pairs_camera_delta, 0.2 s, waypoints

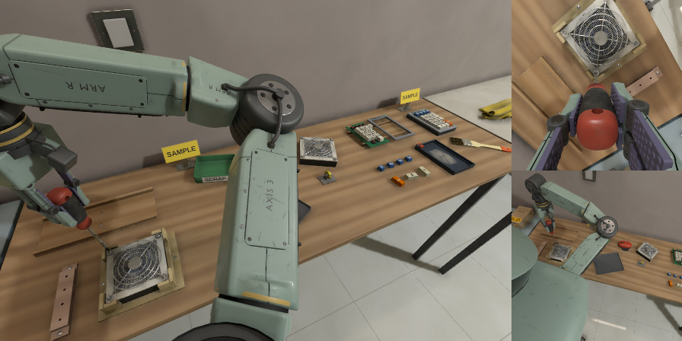R -326 63 414, 0 72 69, -25 67 -70, 31. Base. Head -20 44. Camera 540, 0 -72 -69

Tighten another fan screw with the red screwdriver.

position x=-2 y=+2 z=+2 rotation rx=-0.5 ry=+19.1 rz=+18.0 grip=-9 | base forward=+0 left=+0 turn_left=+0.0
